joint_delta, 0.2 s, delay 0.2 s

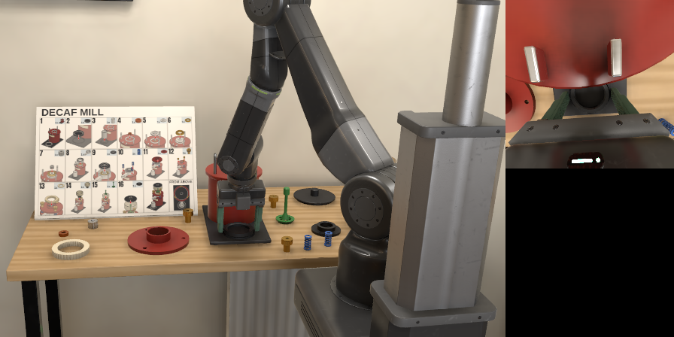R joints -37 46 109 -26 17 61, 468 194 32, 21 0 -98, -1 -100 0, 80. Torso joints 491. Base. Camera -926 435 652, 93 -18 -32, -18 -98 3

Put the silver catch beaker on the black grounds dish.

R485459530509512505500 B500500500
